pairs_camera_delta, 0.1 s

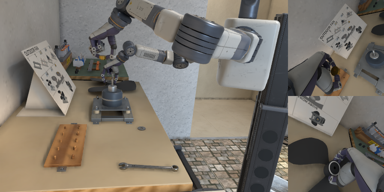R -200 -88 1435, -6 95 30, -98 -12 16, 45, tips 15 16 124, 24 76 126, 6 77 125, -10 41 57, -21 40 52. L -150 -131 890, -6 95 30, 94 16 -29, 13, tips 16 -27 107, 17 -65 108, 6 -45 63, -11 -43 56, -22 -42 51. Base. Camera 414, 6 -95 -31

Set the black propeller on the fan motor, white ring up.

R: position x=+5 y=-28 z=-15 rotation rx=+0.1 ry=-0.9 rz=-0.3 grip=-15 thumb thumb_x=+1 thumb_y=+15 thumb_z=-2 index index_x=-1 index_y=-8 index_z=-1 middle middle_x=+0 middle_y=-8 middle_z=-2 ring ring_x=-1 ring_y=+1 ring_z=-1 little little_x=+0 little_y=+1 little_z=-1 | L: position x=+1 y=+0 z=-1 grip=-13 thumb thumb_x=-1 thumb_y=-3 thumb_z=-1 index index_x=+1 index_y=+6 index_z=-3 middle middle_x=+0 middle_y=+0 middle_z=+0 ring ring_x=+0 ring_y=+0 ring_z=-1 little little_x=+1 little_y=+1 little_z=+0 | base forward=+0 left=+0 turn_left=+0.0
